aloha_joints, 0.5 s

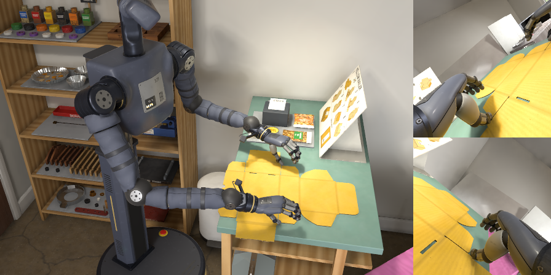R joints 28 6 -37 70 28 -18 -7, 664 31 875, 48 32 -82, 68 45 58, 57, tips 17 12 125, 21 84 125, 4 84 125, -12 85 122, -27 87 109. L joints -14 27 4 106 34 -20 -8, 521 334 876, 57 -5 -82, -81 8 -58, 58, tips 13 -11 124, 21 -84 126, 4 -84 125, -12 -85 122, -27 -87 109. Torso joints 774. Base. Camera 1105 -1073 1951, -49 69 -54, 83 56 -2
[-0.251, 0.469, 0.077, 1.842, 0.591, -0.341, -0.132, 0.61, 0.013, -0.011, 0.124, 0.021, -0.084, 0.126, 0.004, -0.084, 0.125, -0.012, -0.085, 0.122, -0.027, -0.087, 0.109, 0.494, 0.103, -0.641, 1.215, 0.484, -0.317, -0.120, 0.60, 0.017, 0.012, 0.125, 0.021, 0.084, 0.125, 0.004, 0.084, 0.125, -0.012, 0.085, 0.122, -0.027, 0.087, 0.109, 0.774, 0.000, 0.000, 0.000]

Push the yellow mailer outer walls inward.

[-0.300, 0.503, -0.023, 1.916, 0.614, -0.320, -0.151, 0.68, 0.019, -0.004, 0.124, 0.021, -0.084, 0.126, 0.004, -0.085, 0.125, -0.012, -0.085, 0.122, -0.027, -0.087, 0.109, 0.442, 0.186, -0.604, 1.297, 0.495, -0.320, -0.105, 0.70, 0.014, 0.002, 0.123, 0.021, 0.084, 0.125, 0.004, 0.084, 0.125, -0.012, 0.085, 0.122, -0.027, 0.087, 0.109, 0.774, 0.000, 0.000, 0.000]
